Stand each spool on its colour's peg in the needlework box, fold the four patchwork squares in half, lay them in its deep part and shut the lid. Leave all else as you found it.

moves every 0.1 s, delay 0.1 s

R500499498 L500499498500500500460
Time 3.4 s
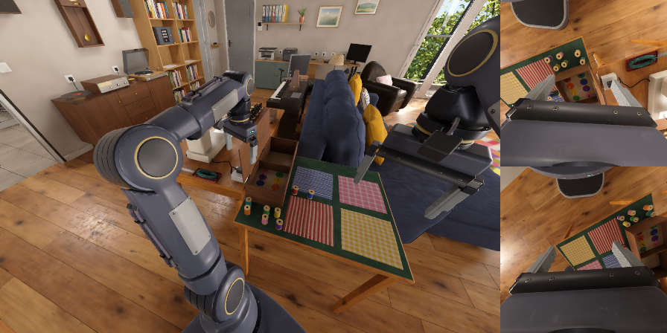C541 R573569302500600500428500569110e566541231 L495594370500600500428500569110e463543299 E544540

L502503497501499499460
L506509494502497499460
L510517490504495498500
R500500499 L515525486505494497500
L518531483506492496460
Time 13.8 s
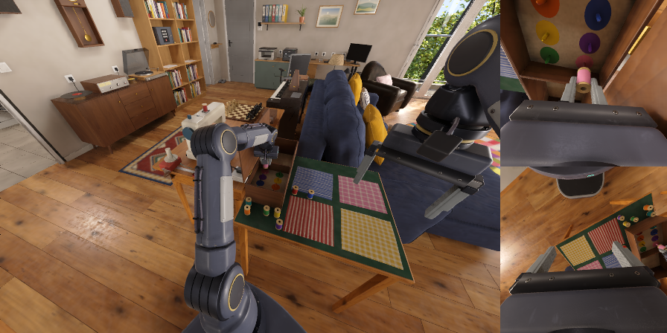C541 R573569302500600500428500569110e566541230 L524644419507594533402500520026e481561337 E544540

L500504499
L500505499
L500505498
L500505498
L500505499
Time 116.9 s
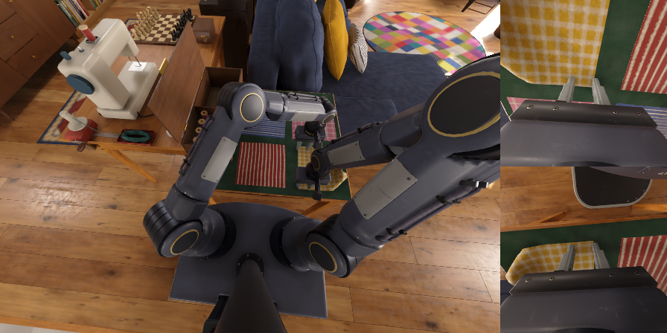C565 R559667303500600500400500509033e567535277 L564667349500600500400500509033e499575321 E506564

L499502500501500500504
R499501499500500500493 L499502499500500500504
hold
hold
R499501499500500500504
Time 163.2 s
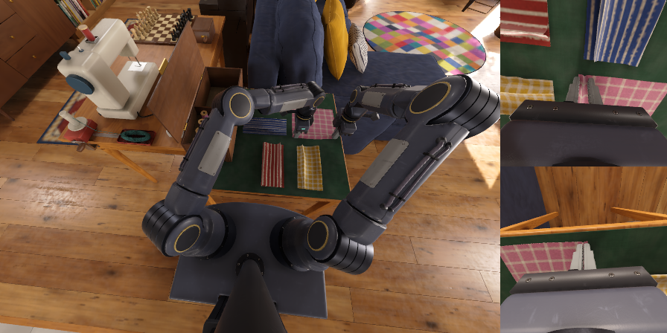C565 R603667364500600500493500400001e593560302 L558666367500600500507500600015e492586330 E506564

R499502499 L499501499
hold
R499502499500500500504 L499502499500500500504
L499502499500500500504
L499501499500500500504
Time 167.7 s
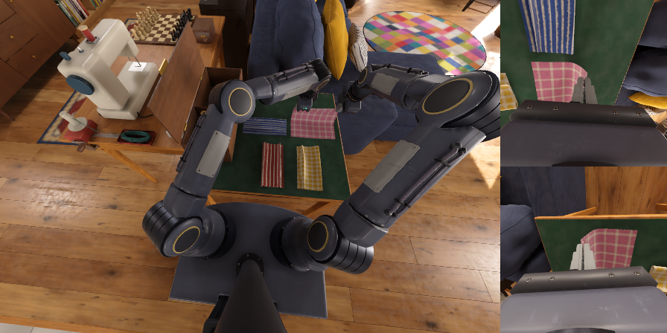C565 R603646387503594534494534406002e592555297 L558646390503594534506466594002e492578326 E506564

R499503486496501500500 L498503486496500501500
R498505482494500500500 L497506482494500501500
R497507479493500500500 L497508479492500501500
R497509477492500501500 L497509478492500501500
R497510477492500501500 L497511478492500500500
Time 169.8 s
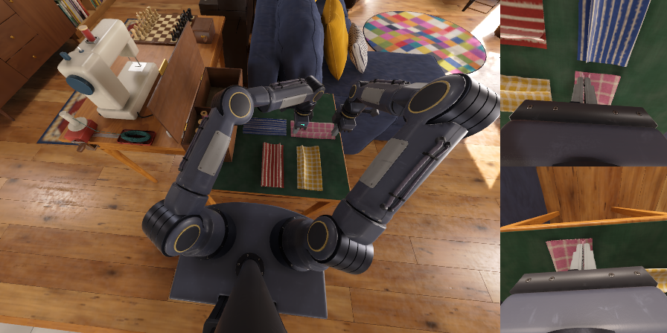C565 R602664366500600500493500400002e592560302 L557664370500600500507500600002e492586330 E506564

R499499499
hold
hold
hold
hold
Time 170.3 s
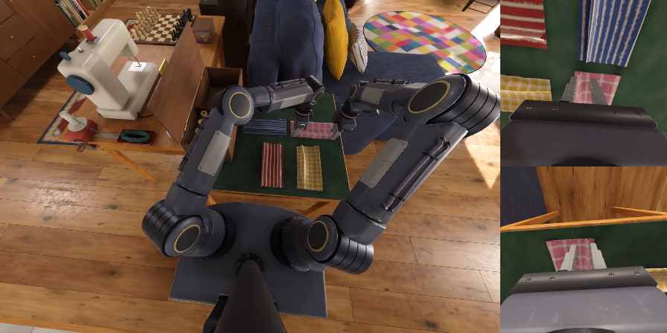C565 R602664366500600500493500400026e592560302 L557664370500600500507500600026e492586330 E506564

hold
R500491499 L499493500500497500518
R501481499 L499487500500494500500
R503470498 L500481502500490500500
R506464496 L500481505500487500500
R513460492500502503500 L501486505500483500500
R520459488501503506500 L500493503500481500500e503504500
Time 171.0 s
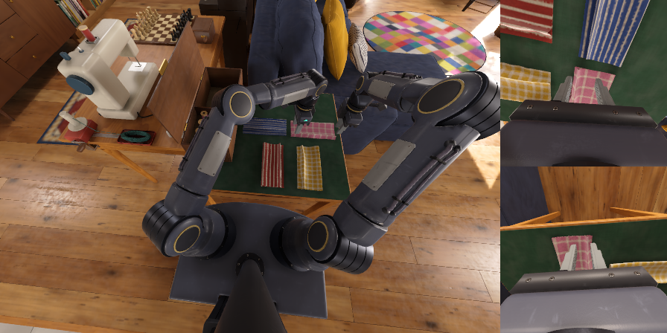C565 R603653366500600500493500400026e592556298 L557657371500600500494500600044e493584329 E506564

R527462484501504508500 L500498502500481500500
R529464482501504508500 L499498502500481500500
R529468482501504507500 L500498502501481500500
R526470483501503507500 L500498502501481500500
R522474486501503506500 L500499503500481500500
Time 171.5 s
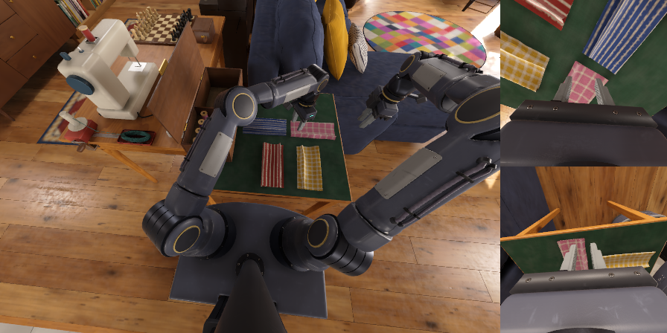C565 R617635358488599502486500401026e598551287 L557656373500600500461500592044e494584328 E506564

R518479489500503505500 L500500503500482500500
R514484491500502504500 L500499503500483499500
R510489493 L500499503500484499500
R504493496500500501500 L499499503500486500500
R501497498 L500500501500488500500
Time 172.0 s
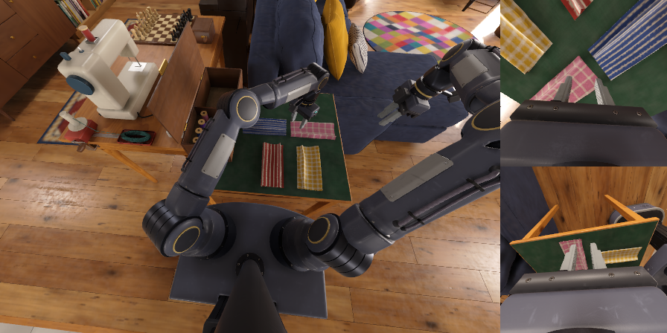C565 R626625353480598504483500402026e601551283 L558655375500600500434500575044e496586328 E506564

L500500501500491500500
L499500501500494500500
L499499500500497500500
hold
hold
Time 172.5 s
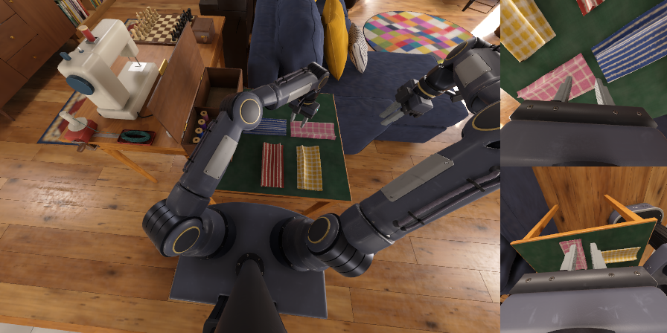C565 R626624353480598503483500402026e601551283 L558656376500600500424500565044e497587327 E506564

hold
L499500499501497500500
L499501499501494500500
L500502499500490500500
L500502499500487500500
L500503499500484500500
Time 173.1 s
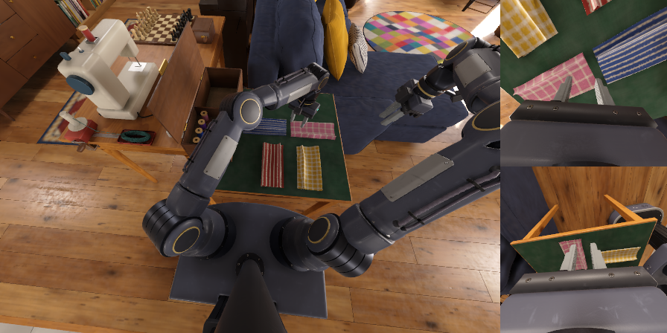C565 R626624353480598503483500402026e601551283 L558657376500600500417500556044e498587327 E506564

L500503500500482499500
L500504500500482499500
L500504500501482500500
L500504499501483500500
L500505500500485500500
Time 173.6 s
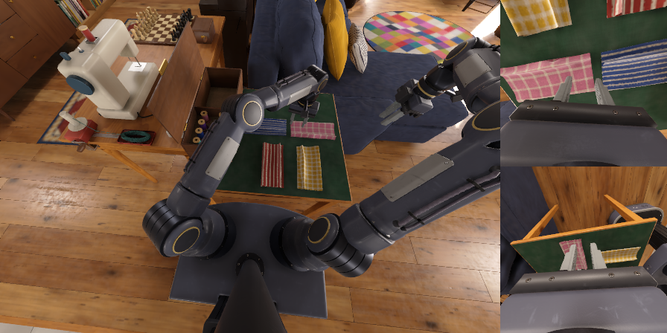C565 R626624353480598503483500402026e601551283 L559659376500600500405500531044e499588327 E506564

L500510500500488500500
L501514500500491500500
L500514499500494500500
L499510500500496499500
L499505500
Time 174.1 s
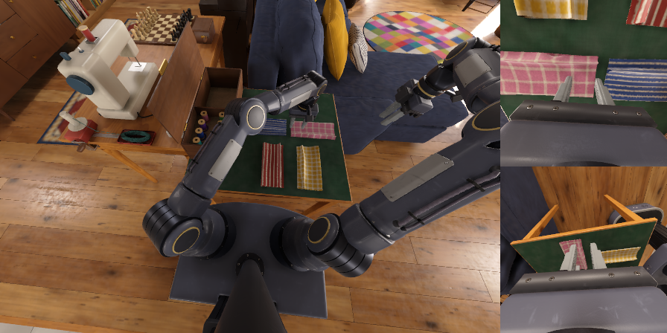C565 R626624353480598503483500402026e601551283 L559664377499600500401499511044e500591327 E506564

L499501499500499500500
hold
hold
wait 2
L499501499
L499502499
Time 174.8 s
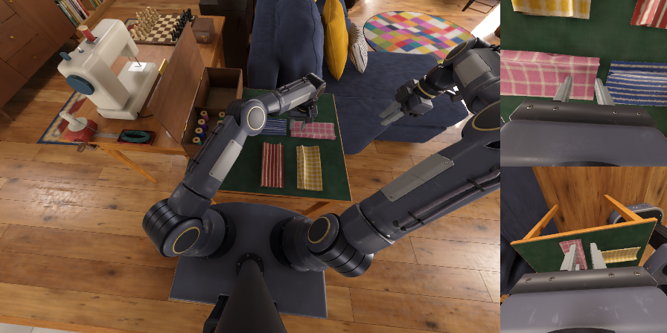C565 R626624353480598503483500402026e601551283 L560666377500600500400500509044e500592327 E506564

L499503499
L499502500
L499502499
hold
hold
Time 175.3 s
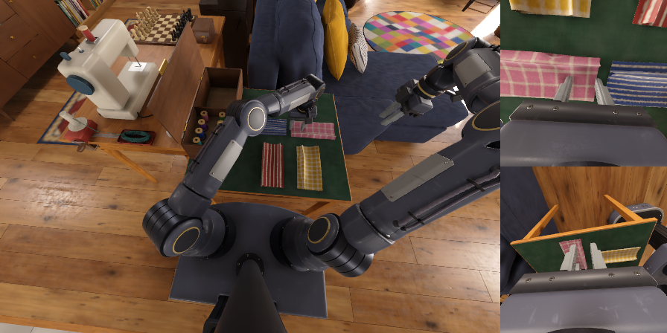C565 R626624353480598503483500402026e601551283 L560667377500600500400500509044e501593327 E506564

hold
L499502499500500500493
hold
hold
L499502499500500500504
L499502499500500500504
L498502499500500500493
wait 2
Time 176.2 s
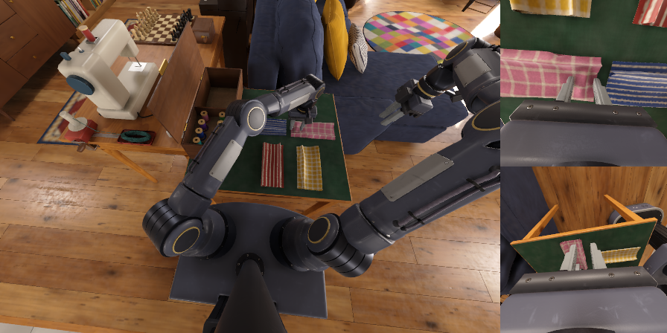C565 R626624353480598503483500402026e601551283 L560667377500600500400500509038e500593327 E506564

L499502499500500500504
hold
L499502499500500500493
hold
hold
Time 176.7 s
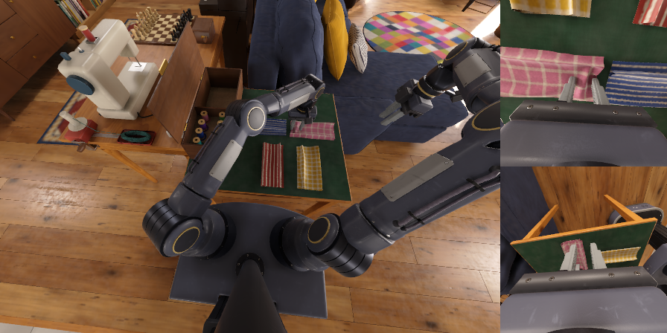C565 R626624353480598503483500402026e601551283 L560667377500600500400500509031e500593327 E506564

hold
L499503498500500500493
hold
L498502498500500500493
hold
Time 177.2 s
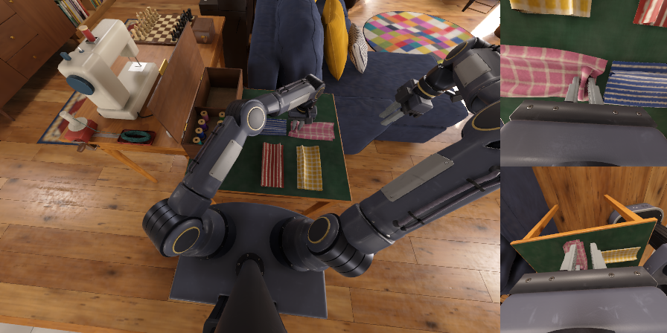C565 R626624353480598503483500402026e601551283 L560667377500600500400500509011e500592327 E506564

L499502499500500501497
hold
L499502499500500500497
hold
hold
